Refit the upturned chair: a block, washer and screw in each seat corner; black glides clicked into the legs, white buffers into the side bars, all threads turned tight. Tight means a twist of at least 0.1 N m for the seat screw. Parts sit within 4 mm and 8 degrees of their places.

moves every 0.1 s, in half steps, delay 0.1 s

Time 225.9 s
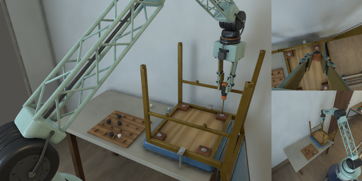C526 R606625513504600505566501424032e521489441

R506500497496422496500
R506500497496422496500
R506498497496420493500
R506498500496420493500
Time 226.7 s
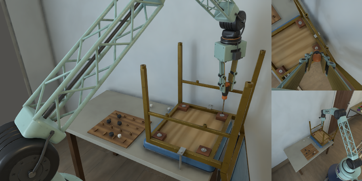C526 R608625513507600506593492536032e521489440

R504498504496422493500
R504498504496422493500
R503502506496420493500
R501506504497432494500
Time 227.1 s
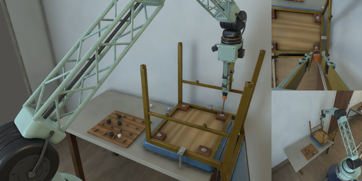C526 R609625514507599507555490583032e521489440

R500510503499464499500
R500512500
hold
hold
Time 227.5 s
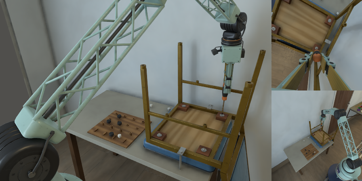C526 R609626514507599508527491596032e522490440

R500506500501526501500
R499506499503554503500
R497506497504568504500
R499506496505576506500
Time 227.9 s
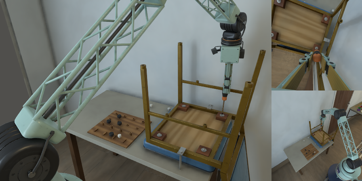C526 R609626514507599507545490589031e521490441

R497506497505580506500
R496506496505580506500
R496506498504578504500
R496506498504578504500
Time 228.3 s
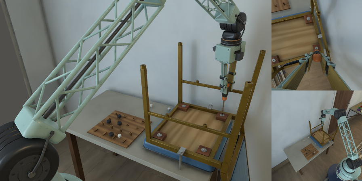C526 R608627513507600506587491549031e521489440

R497506500504570504500
R497506500504550504500
R500506500503534503500
R499506501501530501500
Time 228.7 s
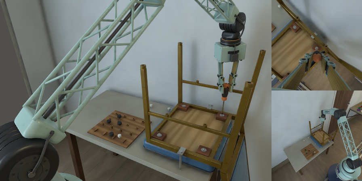C526 R607627513506600506600494503031e521489441

R499506501501528501500
R499506501501528501500
R497506500503532503500
R497506500503552503500
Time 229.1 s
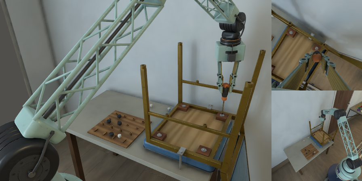C526 R607627513505600505598496482031e521490441

R496506501504572504500
R496506504505582506500
R497506503505584506500
R498506504505582506500
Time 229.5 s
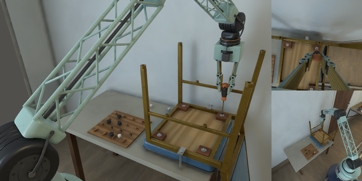C526 R606627513505600505578500438031e521490441

R498506504505584506500
R500506506505584506500
R500506506505584506500
R500506506505584506500
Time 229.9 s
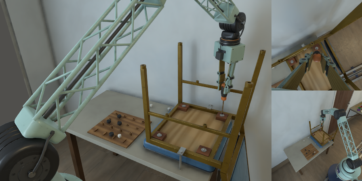C526 R605627514503600506528505404031e521490441

R501506504505586506500
R501506504504574504500
R501500499499472499500
R500500497
